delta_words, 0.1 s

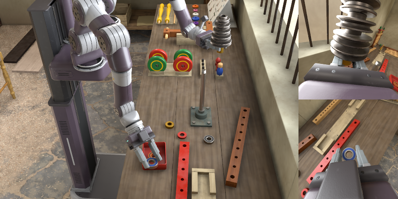R -31 919 826, 44 67 -60, -81 0 -59, 46. L 294 747 1351, 59 0 -80, -80 0 -59, 30. Base. Camera 1869, -3 61 79, 100 5 0

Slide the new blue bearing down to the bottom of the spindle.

R right 25 up 23 away 43 ccw 7 close 10 L left 1 up 5 away 1 tipnear 1 close 30 B500500500
